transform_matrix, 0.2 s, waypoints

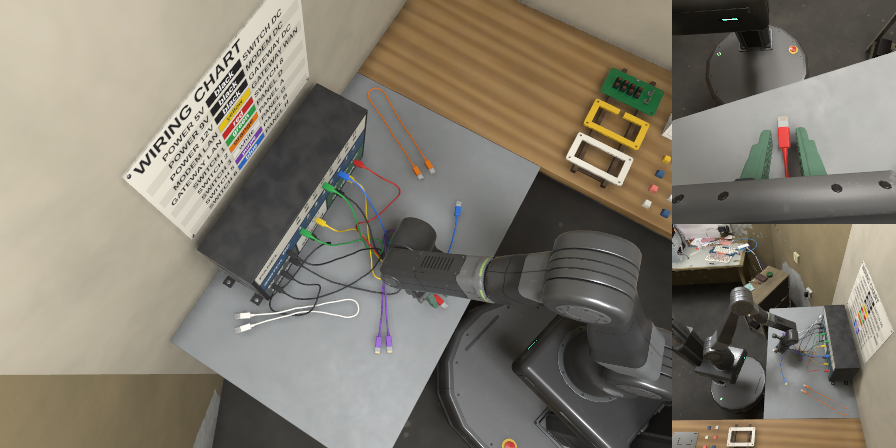R 405 157 787, -52 -2 -86, -4 100 0, 26. Base. Camera 436 434 1878, 23 -20 -95, -68 -73 -1
matrix: -0.854 -0.041 -0.518 0.405 -0.037 0.999 -0.018 0.157 0.518 0.003 -0.855 0.787; gripper: 0.026
base: 0.000 0.000 0.000

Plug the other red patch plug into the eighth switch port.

matrix: -0.854 -0.041 -0.519 0.406 -0.037 0.999 -0.018 0.157 0.519 0.004 -0.855 0.783; gripper: 0.012
